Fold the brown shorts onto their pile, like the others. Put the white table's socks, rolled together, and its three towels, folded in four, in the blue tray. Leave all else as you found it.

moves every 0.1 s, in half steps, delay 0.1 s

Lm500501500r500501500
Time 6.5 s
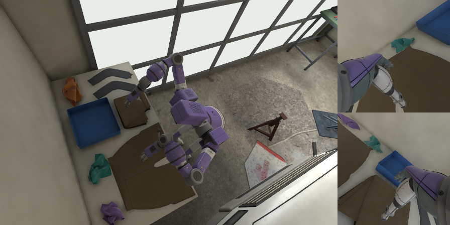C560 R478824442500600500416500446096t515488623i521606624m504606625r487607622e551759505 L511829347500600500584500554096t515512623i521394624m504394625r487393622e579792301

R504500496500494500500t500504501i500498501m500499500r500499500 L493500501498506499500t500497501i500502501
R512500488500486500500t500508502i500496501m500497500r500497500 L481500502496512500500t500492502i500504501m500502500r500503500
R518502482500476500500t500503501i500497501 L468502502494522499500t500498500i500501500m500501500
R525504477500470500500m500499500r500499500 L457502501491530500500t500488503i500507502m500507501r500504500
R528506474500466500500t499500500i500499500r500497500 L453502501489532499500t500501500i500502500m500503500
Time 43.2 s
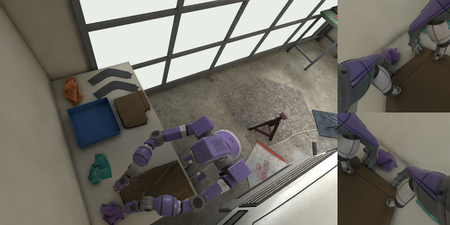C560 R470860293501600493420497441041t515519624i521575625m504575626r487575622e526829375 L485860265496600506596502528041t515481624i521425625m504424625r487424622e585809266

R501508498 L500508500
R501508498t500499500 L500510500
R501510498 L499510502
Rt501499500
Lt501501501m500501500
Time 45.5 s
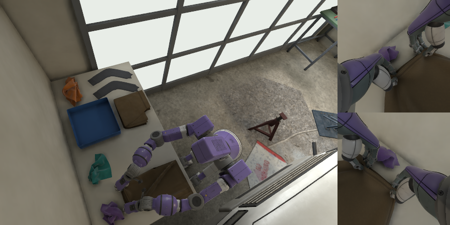C560 R471861294504600494419500441003t517544619i521561624m504563624r487564622e526829374 L485861266499600507596499528003t517456619i521439624m504437623r487437622e584810268

R503512504t499497502r500496499 L504510500t499503502i500503500m500501501r500503500
Rt499496502i500499500m500499501 L504510500t499503502i500502500r500503500
R502512505t499501500i500496499m500498500 L504510500t500498500i500504499m500502500
Rt499505498i500494498m500496499 L504512500t500496499i500506499m500503500
R503512504t500513495i499490497m500494498r501498500 L504512500t501489496i499510497m500506499r500502500
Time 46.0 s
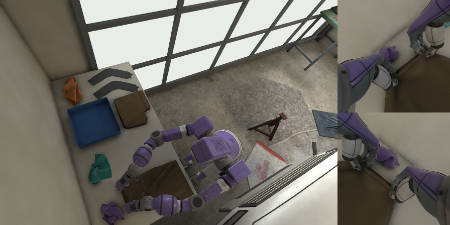C560 R472861294504600494419500441005t517541622i521560624m504562625r487559621e526829375 L486861266499600508596499528004t517458621i521440625m504438624r487442621e585809267

R503512504t501517492i499487495m500493497 L505510498t501486494i499512496m500507498
R502510505t502522489i499484494m500492497r500498500 L505512498t502478489i499517493m501509497
R502512505t502522488i499483493m500491496r500498500 L505510498t502478489r501502500
R502512505m500492497 L505510498t502476488i499519492m500508497
R501512507t503522488i500482493m500492497r500498500 L505512498t502475487i499520492m500508497
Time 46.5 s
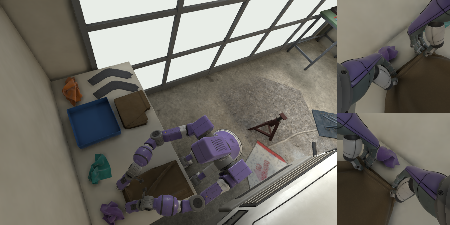C560 R473861294504600494419500441000t517545620i520560624m504559624r487558622e526830376 L487861266499600508596499528001t517457621i521441625m505442624r487444622e585809266

R501512507 L505512498r500502500
R501512507t503522488i500481493m501492497r500498500 Lt502475487i499521492m501508497
Rt502523488m501492497 L504512500m500509496
R500512504r500498500 Lt502474486i498522491m500509496r500501500
Ri498481493m500491497 L503512499i497522491r500502500
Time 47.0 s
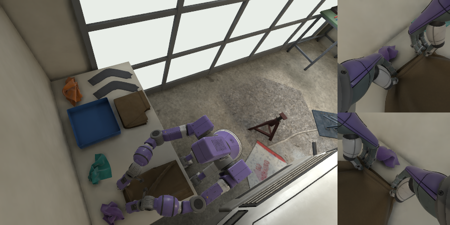C560 R473861295504600494419499441000t518545621i522559624m504557624r487556622e526830377 L487861267499600507596499528000t518456621i523440625m504443624r488446622e586809264

Rt502524487i497480492r500498499 L501510498t501474486m501509496
Rr500498499 Li490518492
R498512504i498480491m501491496
R497512505i502479491m501491496r500498500 Li493520491r500501500
Li496522491m501509497
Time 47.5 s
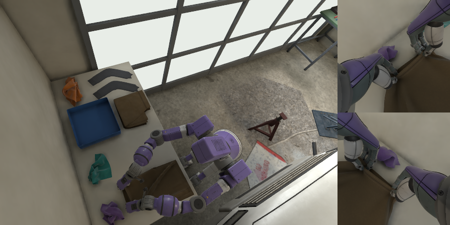C560 R474861295504600494420499441000t515545621i517559625m504556624r487554622e526830376 L487861267499600508596499528000t516454621i524441626m504444624r488448622e586809265

Rt503525486
Ri494481492 Lt502475486i490518492
Li489518492r500501500
Lm500509496
Rr500499500 Li495523490
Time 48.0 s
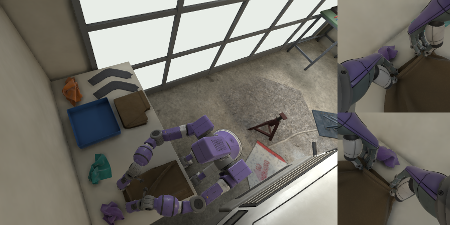C560 R473861295504600494419500441000t518546621i525557625m504555624r487552622e526830377 L488861267499600508596499528000t516453621i525441626m504445624r488449622e586809264

Ri495480491
Li499525489m501509496
Lt505475486
R500504504500500500500 L504504493498498499500
R502494505499500502500 L506494492496498503500
R504480506497502505500 L509480495497500505500
R505466507496502507500t502525486 L510466498496500507500
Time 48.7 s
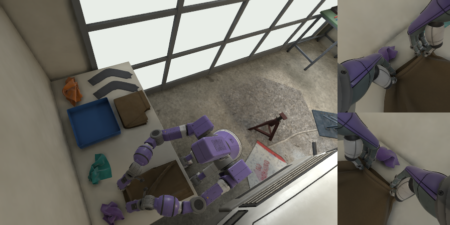C560 R474860295503600493420498441000t518546621i525557625m504554624r487552622e526830378 L488860267497600507596501528000t515454621i519440627m503445624r488449622e588808261

R505460507496500507500 L511458501496498509500t505474486m502509496
R505458509495500506500 L509454500496498509500
R505458507494500508500m500492496 L509458500497500510500r500501500
R505458507496500509500 L509458500497500510500m501510495
R505456507496502509500 L509458500497500510500
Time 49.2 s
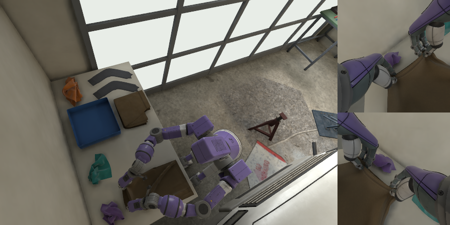C560 R476851296497599489420491441000t518546621i526557625m504554624r487552622e525829381 L490851268490599504596509528000t515454621i519439627m503445625r488449622e592804257

R505458507495502506500 L509458500496500509500t505474485e517476484
R504464506495500506500t502525486 L507464499496500507500i500527488e515476487
R502476505 L505476498497498505500
R500486504 L503486499
hold
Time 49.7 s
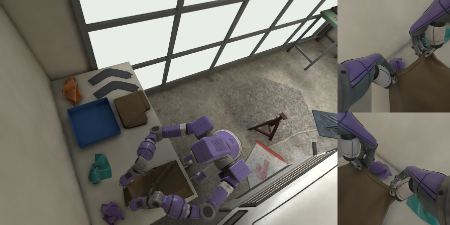C560 R477842297491598485420484442000t518546621i526557625m503554623r487552622e524827384 L491842268482598502595516528000t516453621i522439627m503446624r488450622e595799253

hold
hold
hold
R497510501503500499500 L499510497501500498500
R495522497504500497500 L496522496503502495500
R493536496505500494500 L494536495502502492500
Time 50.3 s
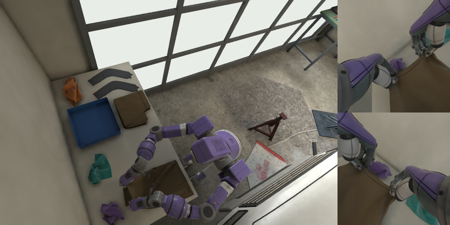C560 R477842297492599486420485441000t518546621i526557625m503554624r487552622e524827384 L491842268483599502595516528000t517453621i523440627m503446624r488450622e595799253

R492542498507500490500 L493542496503500490500
R493544496507500490500 L492546498504500488500
R493542496506500492500 L494546499503500490500
R493542496505500494500 L496546498504500493500
R495540497504500496500e503504495 L499546502502500496500t503474486i497526489
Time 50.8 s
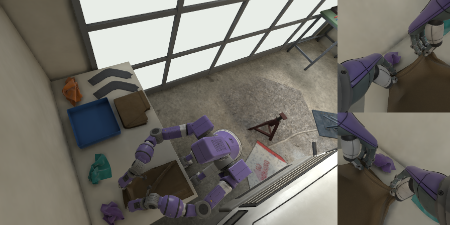C560 R475854296500600491420495441000t518546621i526557625m503554623r487552622e525830379 L490854268492600505596506528000t517453621i523440627m503446624r488450622e591806258

R496530498 L499534502t502482491i497521492m501507497r500499500
R497518501 L500524500t500498499i499511496m501501499r500494500
R500510500 L498512499t499511502i500503498m501496500r500492500
L496504498t499511503i499504498m501497501
L496498498499500502500t498515503i499498499m501492501r500492500
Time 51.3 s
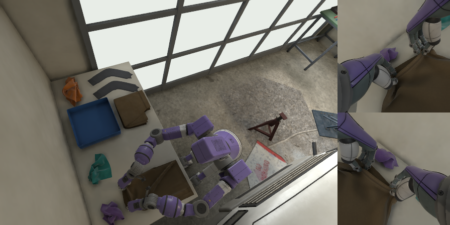C560 R475859296501600492419496441000t518546621i525557625m503554623r487552622e526830379 L489860268493600505596506528002t516459623i522441626m504444624r488444622e590809259

L496496498i499498499m500496501r500496500
L496498498t500512500i500493499m500494500r500493500
L495496497t500507500i500497500m500499500r500498500
L494498499501500498500i500494501m500494500r500494500
L494496499502500496500t500499500i500497501m500496500r500496500
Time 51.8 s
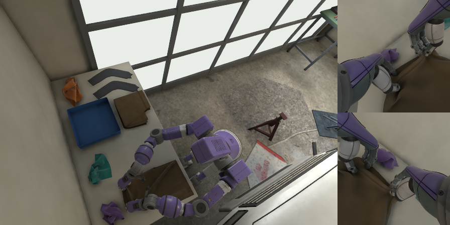C560 R475859296501600492419496441000t518546621i525557625m503554623r487552622e526830379 L488859267492600505596506528024t515475625i521435625m504437625r488436622e590809259

L494496499503500495500t500502500i500494500m500493500r500493500
L495496497501500494500t501500500i500499500m500498500r500498500
L495498497501500494500t500505500i500494500m500494500r500494500
L493496496500500496500t500502500i500499500m500498500r500499500
L492496498503500495500t500507500i500494500m500494500r500494500
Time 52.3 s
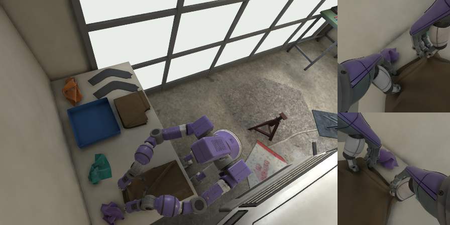C560 R475859296501600492419496441000t518546621i525557625m503554623r487552622e526830379 L487858267497600506596501528034t515478625i521428626m504428626r488427622e587808263

L492496498503500495500t500502500i500499500m500499500r500499500
L494496499t500505500i500494500m500495500r500495500
L496498498499500497500t500504500i500496500
hold
hold
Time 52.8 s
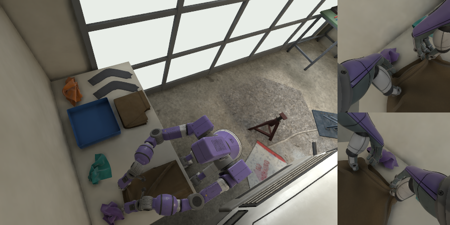C560 R475859296501600492419496441000t518546621i525557625m503554623r487552622e526830379 L485857266501600507596497528046t515484625i521422626m504422626r488422622e584808268

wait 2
L498504504
L498508508
L499512511497500501500
L499510511
L499506506
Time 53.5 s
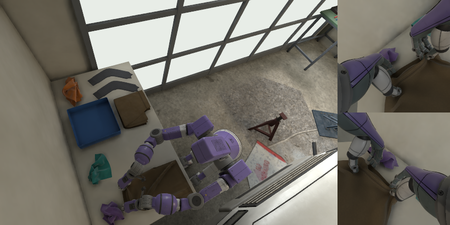C560 R475859296501600492419496441000t518546621i525557625m503554623r487552622e526830379 L485859268500600507596498528048t515485625i521422626m504422626r488422622e583808269

L500502504
hold
hold
hold
L500502500
L500506500
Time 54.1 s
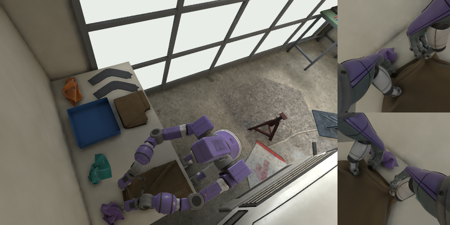C560 R475859296501600492419496441000t518546621i525557625m503554623r487552622e526830379 L485860269500600506596498528048t515485625i521422626m504422626r488422622e583809269

L500510500
L500510500
L500510500
L500510500
L500510500
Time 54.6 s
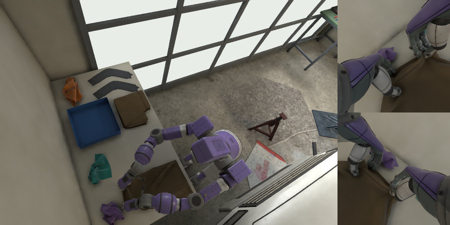C560 R475858296501600492420496441000t518546621i525557625m503554623r487552622e526830379 L485861269500600506596499528048t515485625i521422626m504422625r488422622e583810269

L500512500
Lm500499500
Lt501499499
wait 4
Lt500497501i500502500r500503500
L504512502t501488499i500507499m500502500r500506500
Lt502476496i500513498m500506499
L504512502t503465490i500519495m500510498r500504500
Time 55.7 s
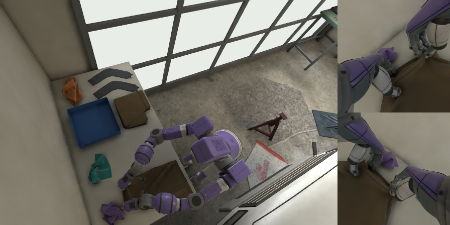C560 R475858296501600492420496441000t518546621i525557625m503554623r487552622e526830379 L485861269500600506596499528040t515480624i521426625m504423624r488426622e584810269

L504510500t503470490i499518495m500511498r500504500
L506508501t501485495i499511497m500509499r500506500
L506508501t500499501i500505500m500504501r500507500
L504510500t499504503i500503501r500506500
L504512500t499505502i500502500m500501501
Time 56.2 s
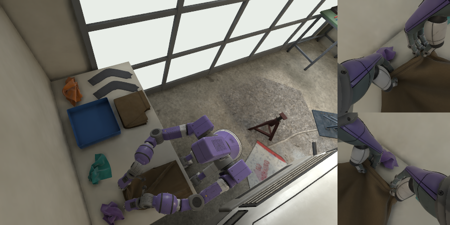C560 R475858296501600492420496441000t518546621i525557625m503554623r487552622e526830379 L486862269499600506596499528005t517457619i520438623m504435623r488433622e584810267

L506512501t499508503i500498501m500499502r500499500
Lt499512504i500495502m500498502r500497500
L506512501t499512504i500494502r500496500
L507514499t499506502i500497501m500498501r500501500
L507514499t499499500i500501500m500500501r500505500
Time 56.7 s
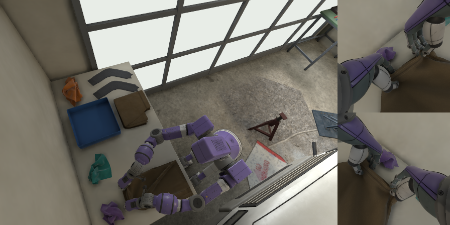C560 R475858296501600492420496441000t518546621i525557625m503554623r487552622e526830379 L487861269499600506596499528016t516467623i520436625m504434624r488434622e585810266

L506514501t500491498i500505499m500503500
L506514501t501483495i500510497m500506499
L506512501t503475489i500515494m500508497
L506510501t503475488i500516494m500508498r500502500
L506510501i499516494m500507498
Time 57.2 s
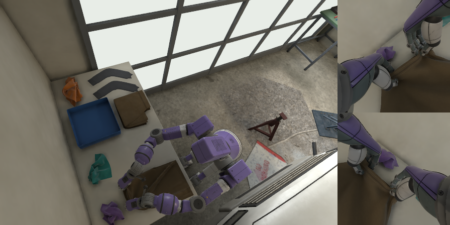C560 R475858296501600492420496441000t518546621i525557625m503554623r487552622e526830379 L488862270499600506596499528004t517458621i521440624m504438623r488438622e586810264

L506512501t502477488
L506512501t502477488i499518494m501507498r500502499
L507512499i500519493m501507498
L507512499t502477488m500508498r500502500
L506512501t502476487r500502500
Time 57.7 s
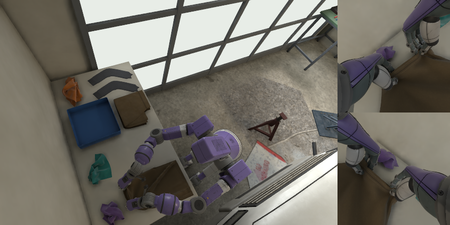C560 R475858296501600492420496441000t518546621i525557625m503554623r487552622e526830379 L489861270499600506596499528002t518456621i522439625m504439624r488441621e587810263

L506512501i497519492m500508497
L508512502i497520492
hold
hold
L503514499
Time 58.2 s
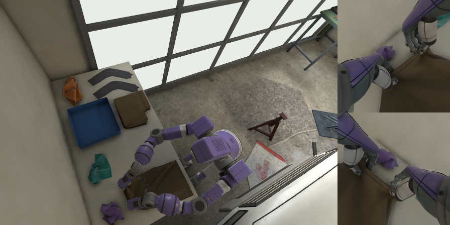C560 R475858296501600492420496441000t518546621i525557625m503554623r487552622e526830379 L490861270499600506596499528001t517456621i520439625m504440623r488443621e588809262

L503514499499498497500t503476487r500501500
hold
hold
R500492500499500502500 L505502498500500500500
R504484502498500504500 L509490500499500502500
R504474504496500504500 L509476500497500505500m501507498
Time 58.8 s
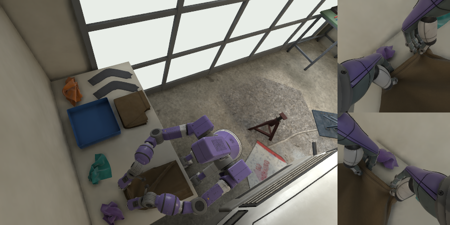C560 R475857296500600492420495441000t518546621i525557625m503554623r487552622e526830380 L490861270498600506596500528001t517456621i520439625m504441623r488444621e589809261

R507466504496500504500 L508462502498500508500t503475487i500521492
R506464505496500504500 L508456502497500510500
R507464504496500504500 L507454504498500508500m500507497r500501500
R505464503495500506500 L508454502498500508500t502474486i499522491m500508497
R507464504496500507500 L508454502500502509500r500501500
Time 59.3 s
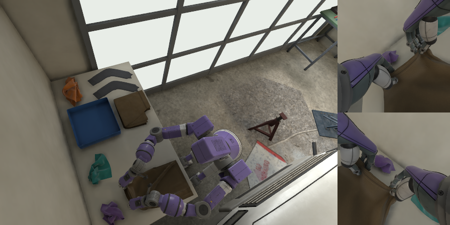C560 R476849296495599488420489441000t518546621i525557625m503554623r487552622e525829383 L492851271491600503596508528001t517456621i520439625m504441624r488444621e593804256

R507464504497500505500 L508456502499500511500r500501500e518476482
R507464504496500504500t502525486 L508458502497500510500m501507497
R505472503 L505466503496500507500
R504484502498500504500 L504478502
R502492501499500502500r500499500 L502490501501500503500
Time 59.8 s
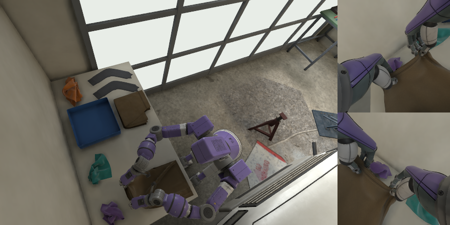C560 R478840297491598485420484442000t518547621i525557625m503554624r487552622e524827384 L493841271483599501595516527000t516456622i516439625m504443623r488445621e596800252

R500498500 L501496498
hold
hold
hold
hold
R511488505498500504500 L511486505498500504500
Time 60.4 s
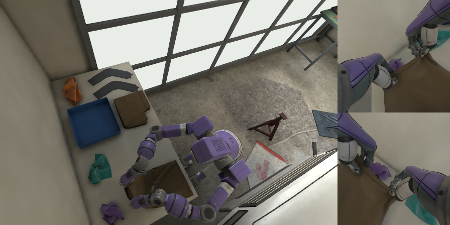C560 R478840297490598484421483442000t518547621i526557625m503554624r487551622e524827384 L493840271482598502595516528000t516456622i516439625m504443624r488445621e597800252

R523474512495500506500 L522472511496500507500
R533458519492500512500e498494535 L534456517496500513500
R539452521491500513500 L541450520496500516500i504522491
R543450521491500513500 L543446521496500516500
R545450522489500513500 L543446521495500515500t503473486
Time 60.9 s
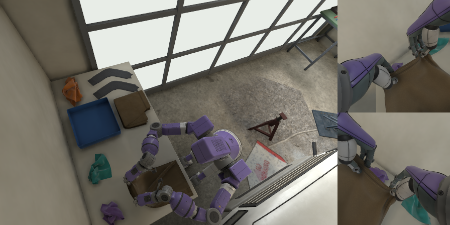C560 R485831301482596478423472443000t518547621i526557625m503554624r487551622e524826390 L500830275472596499592527527000t518456622i521440625m504442624r488445621e602797247

R543448521489500513500 L541446520495500515500t501473485m500508497r500501500e531474482
R543448521491500513500 L541446520495500515500
R543448521491498513500i494479491 L543448521496500516500i496522491
R542448523491500513500 L542446523496500516500t500473485r500501500
R545448522489500513500t502525486m501492497 L542446523496500516500
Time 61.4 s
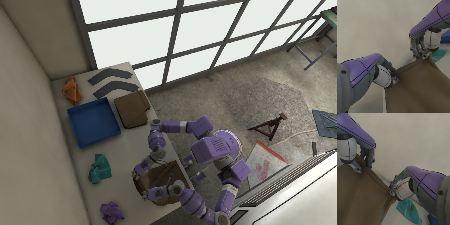C560 R496817306470590469427458446000t517547621i525557626m503554624r487551622e524825397 L511817280458591495587541526000t519455622i521440626m504444624r488446621e611792242

R545448522489500513500 L543444521494500517500i499523490m501507497
R543450521491500513500e499480515 L542448519495500515500t502472485
R541450520491500513500t502526485i494479490m501491496r500499500 L541448520495500515500
R532460516493500510500 L531458518496500512500m500508496r500501500
R520476510496498504500 L521474512498500508500
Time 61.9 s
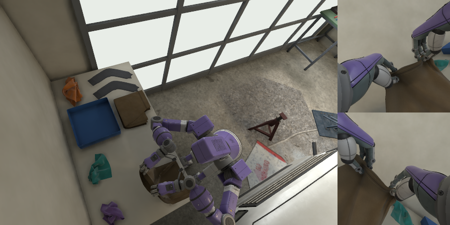C560 R506803311459583462433444451000t517546621i526557626m503553624r487551622e524821401 L521802286445583491580555523000t521455622i527441626m504445624r488447621e617788240

R509488504 L509488504i492522491
R504496502499500502500 Lt499471484m501507497
Lr500501500
Lm501506497
Lt498469483m501506497r500501500
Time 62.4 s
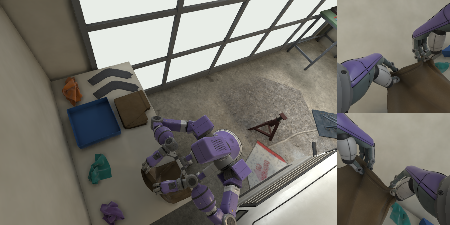C560 R508801312458581460434442452000t517546621i526557626m503553624r487550622e524820402 L523800287443582490579557523000t522456623i530443626m504447623r488449621e618787239

R500498500 L500496500
R500490500e502500492 L502488501e496506500
R502478501e503496486 L502478501e491512500
R502470501e504488487 L500470500499500502500e490510502
R500462500e506480487 L500462500e489504504
R500452500e506470487 L502452501e490494506
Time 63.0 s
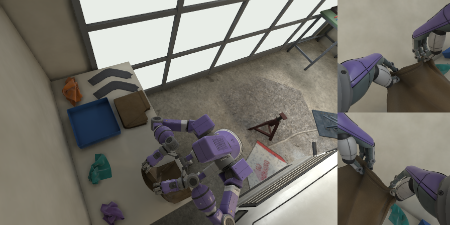C560 R508795312458581460434442451000t517546621i526557626m503553624r487550622e525818399 L523794287443582490578558523000t523456623i531442626m504447624r488449621e616788240

R500446500e505466485 L502446501e489488508
R500448500e504464487 L500448500e491482509
R500454500e506464492 L500452500e494478508
R502454501499500502500e505464494 L500452500e496476507
R502458501e506466496 L500458500499500502500e497478505
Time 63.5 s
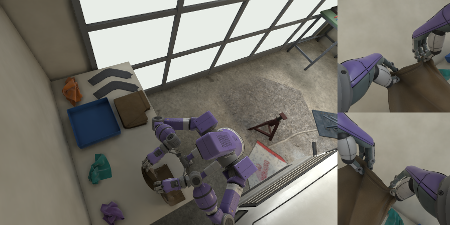C560 R509782312458581460435442452000t517546621i526557626m503553624r487550622e526808396 L523780287443581490578558523000t523456623i531442626m504447624r488449621e614783242

R500458500e506466496 L500460500e497476505
R500456500e507462495 L500456500e498472508
R500452500e507460495 L500452500e498470508
R500452500e506458496 L502450501e498468508
R500456500e506460496 L502454501e498470508
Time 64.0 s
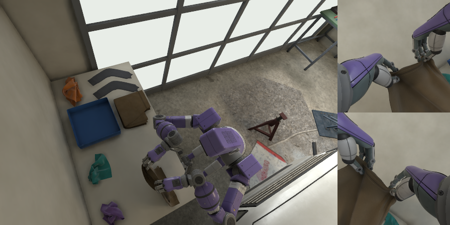C560 R509771312457581460435442452000t517546621i526557626m503553624r487550622e527800395 L523770287442581490578558523000t522456623i531442626m504447624r488449621e614778243

R502454501e506460496 L500454500e498470508
R502456501e508462497 L500456500e500470509
R502456501e509460500 L502454501e502468510
R500452500e510458498 L501452503e502466510
R500452500e511458501 L501452503e504464511
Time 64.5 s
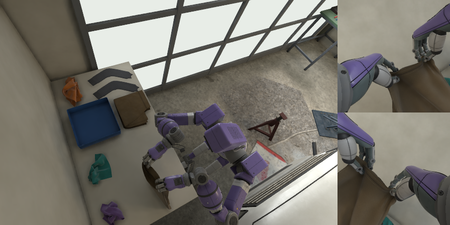C560 R509759313457581460435442452000t517546621i526557626m503553624r487550622e529790394 L524758287442581490578558523000t522456623i531442626m504447624r488449621e614770245

R502454501e513458502 L502452501e505466512
R502452501e514456503 L502450501499500502500e507466512
R500452500e517456502 L500452500e506466514
R500456500e519458503 L500454500e507466517
R500464500e520464505 L500464500501500498500e509472518
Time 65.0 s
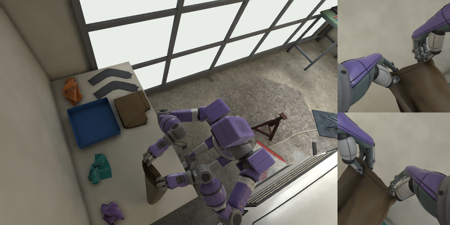C560 R509746313457581460435442452000t517546621i526557626m503553624r487550622e533778394 L524745287442581489577559523000t522456623i531442626m504447624r488449621e615760249

R498472499e523470507 L498474499e511478519
R498482499e523478507 L499482497e511488519
R496496498501500498500e517494502 L498496499501500498500e503506517
R496506498e507506495 L496506498e496514512
Le496510504
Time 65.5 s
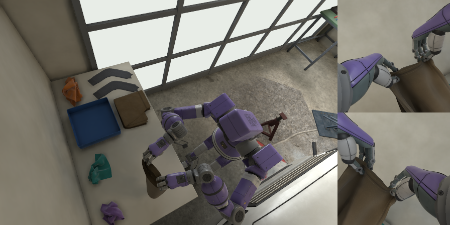C560 R508743312458582460434443451000t517546621i526557626m503553624r487550622e538772395 L523741287443582490579557523000t522456623i531442626m504447624r488449621e617757254

hold
L504492502
hold
hold
hold
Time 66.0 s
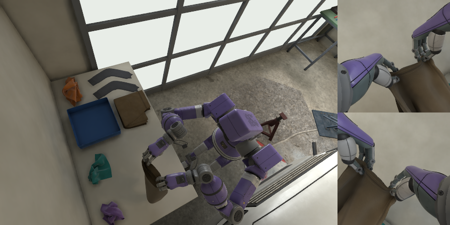C560 R508743312458582460434442451000t517546621i526557626m503553624r487550622e538772395 L523741287443582490579557523000t522456623i531442626m504447624r488449621e617758254

hold
R502498501
hold
hold
hold
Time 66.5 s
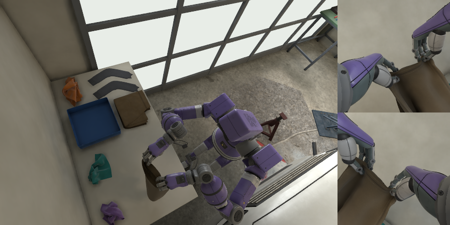C560 R508743312458582460434442451000t517546621i526557626m503553624r487550622e538772395 L523741287443582490578557523000t522456623i531442626m504447624r488449621e617758254

hold
hold
hold
hold
hold
